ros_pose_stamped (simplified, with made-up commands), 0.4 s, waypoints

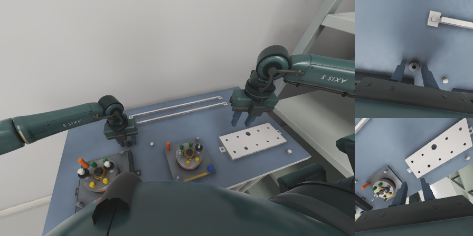R 326 -325 170, 0 0 -100, -36 -93 0, 35. L 476 72 17, 0 -1 -100, -8 -100 0, 41. Base. Camera 104 -25 530, 64 -21 -74, -32 -95 0
right_pose: {position: {x: 0.3265, y: -0.3249, z: 0.1699}, orientation: {x: -0.984, y: 0.181, z: 0.001, w: 0.002}}
right_gripper: {position: 0.0345}
left_pose: {position: {x: 0.4763, y: 0.0723, z: 0.0169}, orientation: {x: 0.999, y: -0.040, z: 0.001, w: 0.003}}
left_gripper: {position: 0.0410}
base: {forward: 0.0000, left: 0.0000, turn_left: 0.000}

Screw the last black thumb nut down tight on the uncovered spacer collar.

right_pose: {position: {x: 0.3264, y: -0.3249, z: 0.1699}, orientation: {x: -0.984, y: 0.181, z: 0.002, w: 0.002}}
left_pose: {position: {x: 0.4767, y: 0.0723, z: 0.0166}, orientation: {x: 0.999, y: -0.040, z: 0.001, w: 0.003}}
left_gripper: {position: 0.0010}
base: {forward: -0.0001, left: -0.0001, turn_left: 0.000}
